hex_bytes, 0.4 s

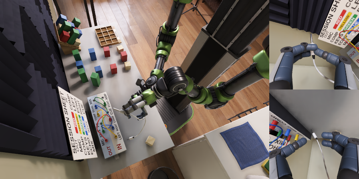R 58 879 250, -13 78 -61, 98 19 3, 36, tips 0 -27 130, 12 26 130, -12 26 131. L -1 588 192, -85 14 -51, 2 97 24, 0, tips 0 7 128, 12 -1 127, -12 -14 132. Base. Camera 1747, 6 89 44, 100 -7 0

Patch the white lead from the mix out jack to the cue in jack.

7CA89F86E7C97F77B2B788008008008008008008008008008616A17F689686C90BFF6800800800800800800800800800800800800
